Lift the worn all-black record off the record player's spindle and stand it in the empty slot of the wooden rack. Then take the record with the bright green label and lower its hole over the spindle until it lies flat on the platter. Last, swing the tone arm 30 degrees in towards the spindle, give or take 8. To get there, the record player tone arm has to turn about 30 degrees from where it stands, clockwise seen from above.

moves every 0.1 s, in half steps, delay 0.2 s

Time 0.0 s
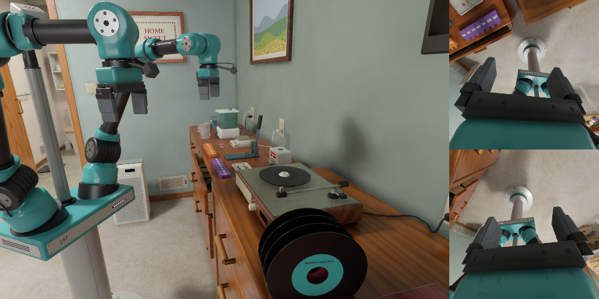C517 R441525402500600500466500406094 L484526513500600501466501406094

hold
R509506505504502498500
R523514512509504493496
R544526522515504491500
R561536531523506486500
R574544537526510481500
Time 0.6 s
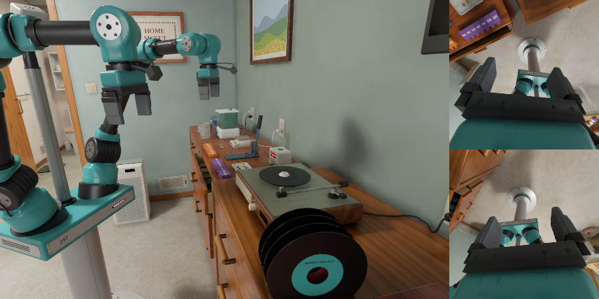C517 R446528404504600507464508407090 L484526513501600501466501406094

R578544539528512479495
R582546541530510479500
R582546541532510479497
R582546541530510479500
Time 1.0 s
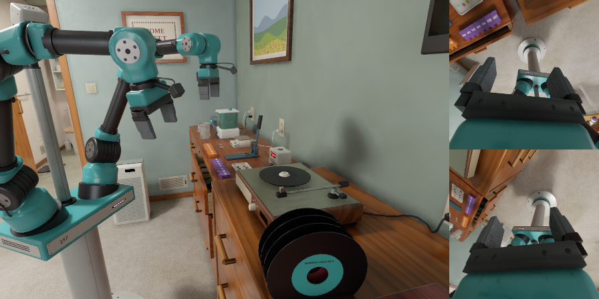C517 R463538413519595526460532414085 L484526513501600501466501406094

R580544541530510479497
R580546539530510479500
R580544539530512479500
R582544541530512479500
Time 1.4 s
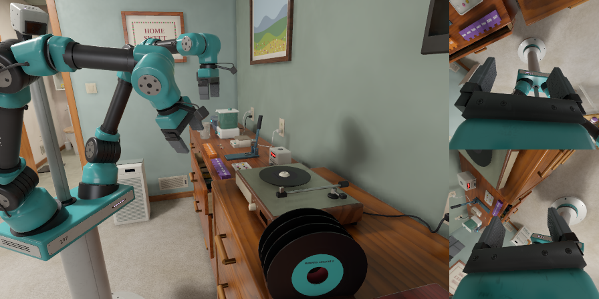C517 R480548422535583544461556427079 L484526513501600501466501406094

R582544539530510479495
R582544537532510479500
R582544539532510479497
R580544539530512479500
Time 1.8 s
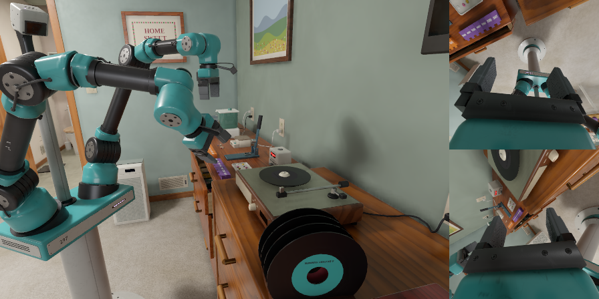C517 R498558430550564558465576445074 L484526513501600501466501406094

R580542537530512479500
R580542535530510479500
R582544537530510479495
R576546537528510479500
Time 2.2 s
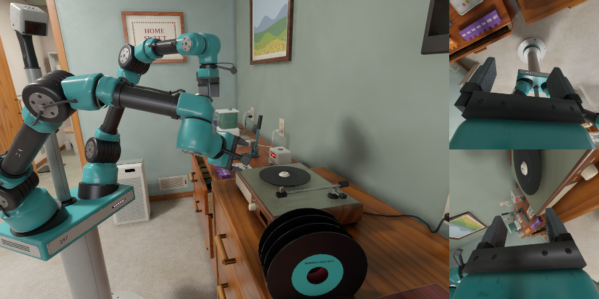C517 R515567438563542565474591467071 L484526513501600501466501406094

R569552534524508482500
R553550525517506488500
R532540519509504493500
R515522511
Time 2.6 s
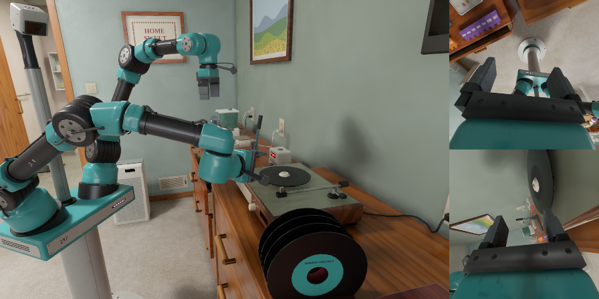C517 R530578445571523567483597484066 L484526513501600501466501406094

hold
hold
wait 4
R509512507
R517524514
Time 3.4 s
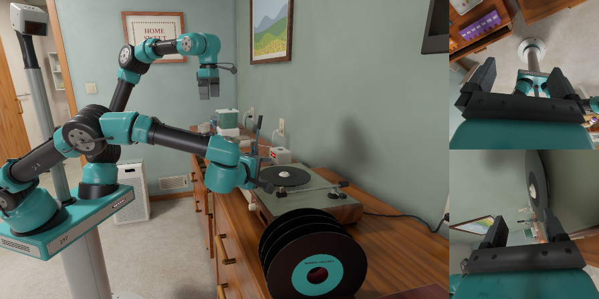C517 R532581447572521566485598486066 L484526513500600501466501406094

R518528516
R515520511
hold
R502502502
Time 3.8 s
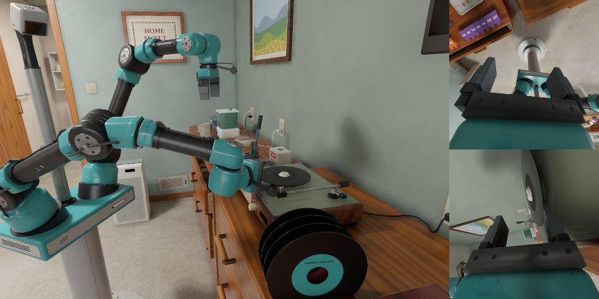C517 R535585449572521566485598486066 L484526513501600501466501406094

hold
hold
R500502500
R500504500
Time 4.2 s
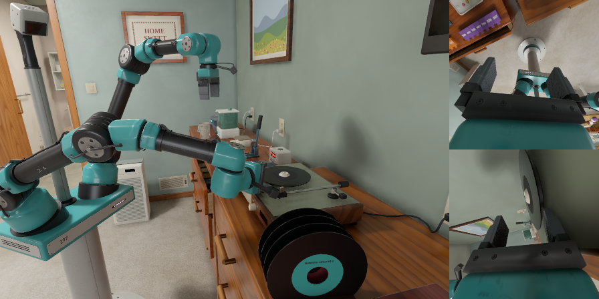C517 R535586450572521566485598486066 L484526513500600501466501406094

R500504500
R500504500
R500506500
R500506500
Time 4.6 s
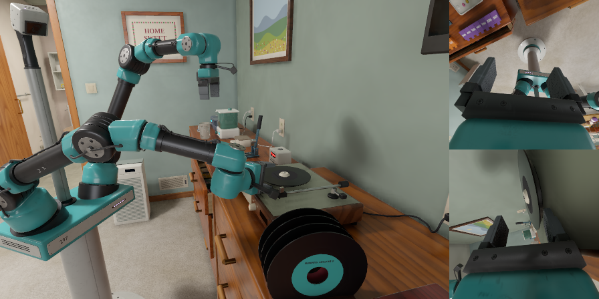C517 R535587450572521566485598486066 L484526513500600501466501406094

R500500500
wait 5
R507498505
R511498511
R513498513
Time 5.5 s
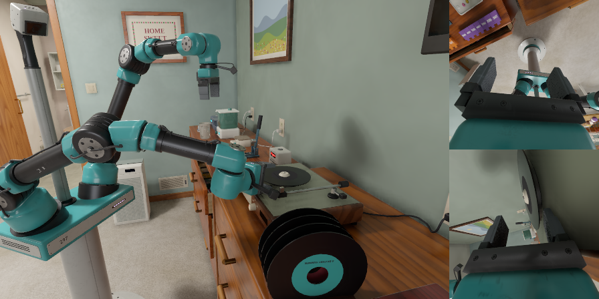C517 R535587450572521566485598486066 L484526513500600501466501406094

R515498511
R515500511
R513500511
hold
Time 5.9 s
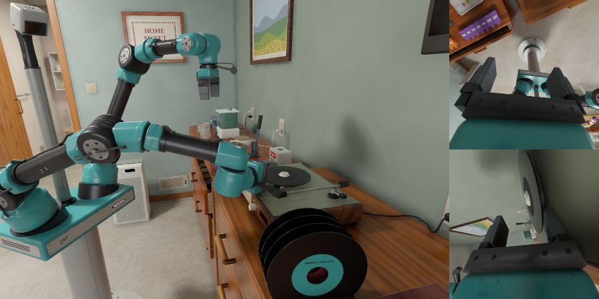C517 R539587452572521567485598486066 L484526513500600501466501406094

hold
R500500502500500500487
hold
hold
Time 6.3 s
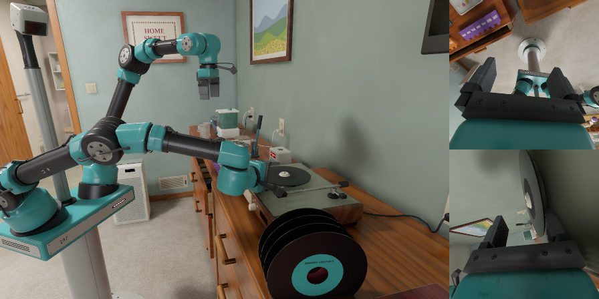C517 R540587453572521566485598486066 L484526513500600501466501406094

hold
R502500500500500500487
hold
R500498500
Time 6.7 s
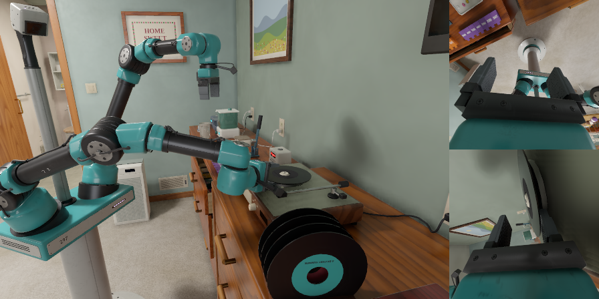C517 R540587454572521567485598486049 L484526513500600501466501406094

hold
R500500500500500500487
hold
R500500500
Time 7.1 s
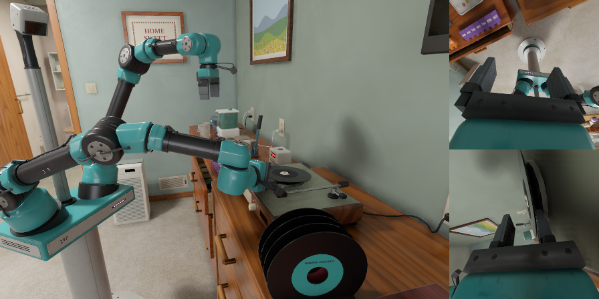C517 R540587454572521567485598486036 L484526513500600501466501406094

hold
R500500500500500500486
R500500500
hold
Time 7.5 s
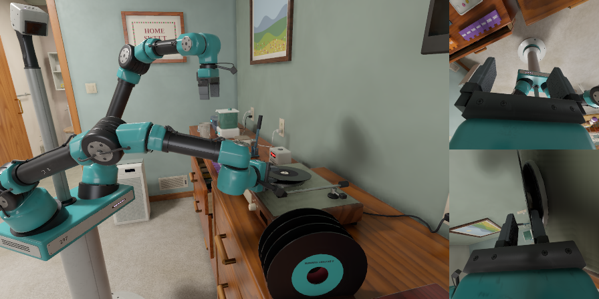C517 R540587454572521567485598486023 L484526513500600501466501406094

hold
R500500500500500500487
hold
R500498500
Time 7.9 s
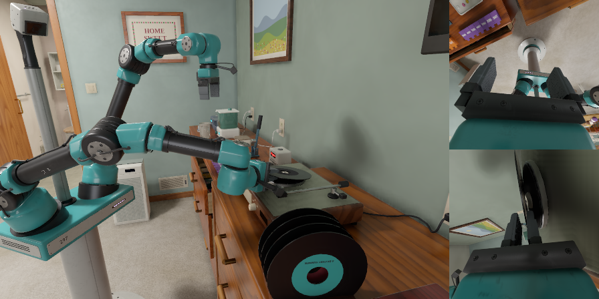C517 R540587454572521567485598486009 L484526513500600501466501406094

hold
hold
hold
hold
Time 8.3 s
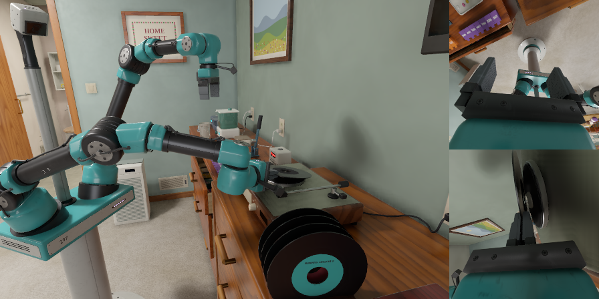C517 R540587454572521567484598486001 L484526513500600501466501406094

hold
R498482498
R495460494502500500500
R491440489504504502500
R488434479509508505500
R485438465515512509500
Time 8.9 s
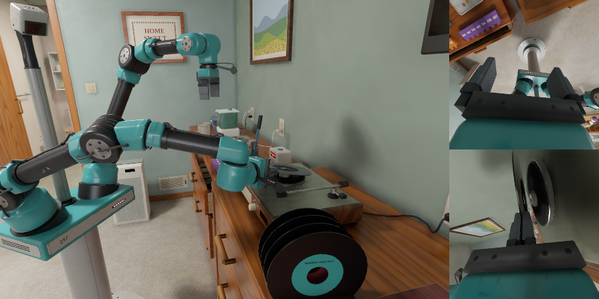C517 R539581453572521566484598487001 L484526513500600501466501406094

R482454453521518514500
R481460450526522516500
R481462448526522516500
R481468448526520516500
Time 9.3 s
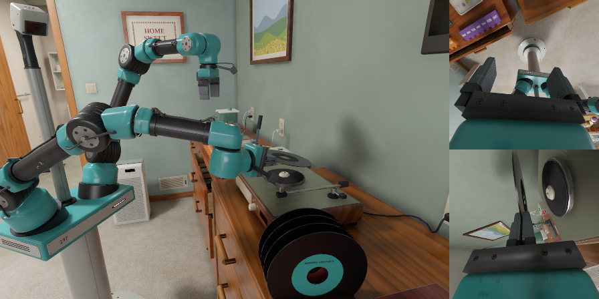C517 R536569445577519560475597501001 L484526513500600501466501406094

R481468448526520516500
R483474449524520516500
R485478449524522516500
R487484447524522516500
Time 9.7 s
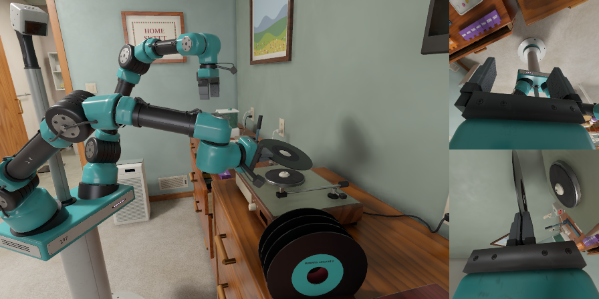C517 R532561433584518551466591524001 L484526513500600500466501406094

R487486445526522516500
R489492447526522516500
R489496447526522516500
R491500447524520516500
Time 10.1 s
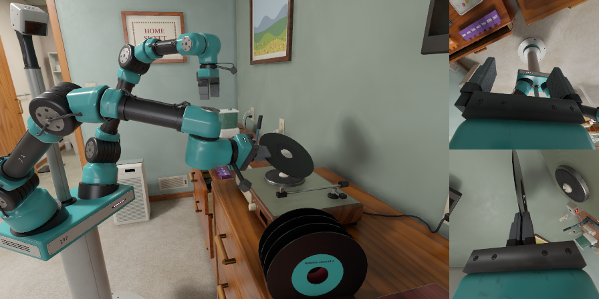C517 R529558421589520540461580546001 L484526513500600501466501406094

R493500444524520516500
R493506446526522516500
R493508446526522516500
R493508446524522516500
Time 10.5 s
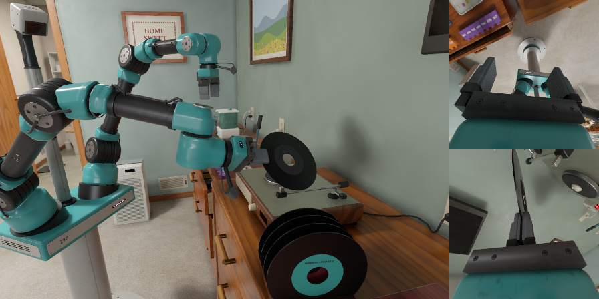C517 R527558410592525530461564566001 L484526513500600501466501406094

R493508446524522516500
R493508446526522516500
R495510444526522516500
R495510444526522516500
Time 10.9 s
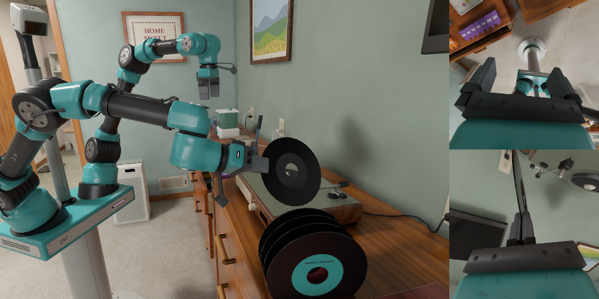C517 R525560398593531520467546582001 L484526513500600501466501406094

R493510446526522516500
R491510447524522516500
R491510449524522516500
R494510452524522516500
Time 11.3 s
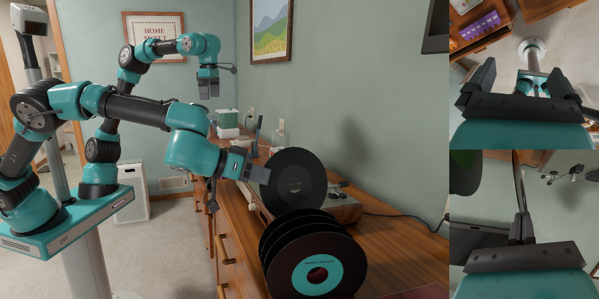C517 R524562386591540512477526594001 L484526513500600501466501406094

R494508456521520514500
R495506466517514510500
R496504478511510505500
R499502490
